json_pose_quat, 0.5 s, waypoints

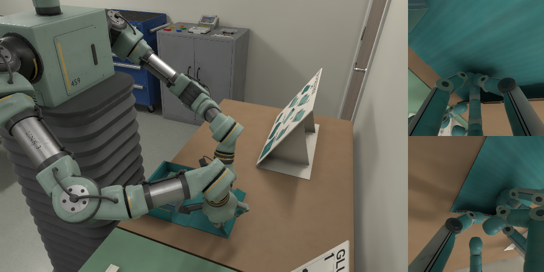R 559 -73 35, 1 38 -92, 1 92 38, 14, tips 0 6 143, 17 9 108, -17 10 109. L 519 -17 16, 0 -35 -94, 1 94 -35, 0, tips 0 3 145, 5 -6 146, -5 -6 146. Base. Camera 725 -655 688, -31 79 -53, 93 36 1
{"right": {"position": [0.559, -0.073, 0.035], "rotation": [0.004, 0.004, 0.981, 0.194], "gripper": 0.014, "thumb": [0.000, 0.006, 0.143], "index": [0.017, 0.009, 0.108], "middle": [-0.017, 0.010, 0.109]}, "left": {"position": [0.519, -0.017, 0.016], "rotation": [0.001, 0.005, 0.984, -0.177], "gripper": 0.000, "thumb": [0.000, 0.003, 0.145], "index": [0.005, -0.006, 0.146], "middle": [-0.005, -0.006, 0.146]}, "base": [0.000, 0.000, 0.000]}

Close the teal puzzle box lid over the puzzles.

{"right": {"position": [0.577, -0.075, 0.035], "rotation": [0.002, 0.004, 0.976, 0.215], "gripper": 0.012, "thumb": [0.000, -0.004, 0.149], "index": [0.017, 0.009, 0.109]}, "left": {"position": [0.517, -0.016, 0.004], "rotation": [-0.002, 0.004, 0.985, -0.171], "gripper": 0.040, "thumb": [0.000, -0.022, 0.127], "index": [-0.027, 0.015, 0.115], "middle": [0.027, 0.015, 0.116]}}
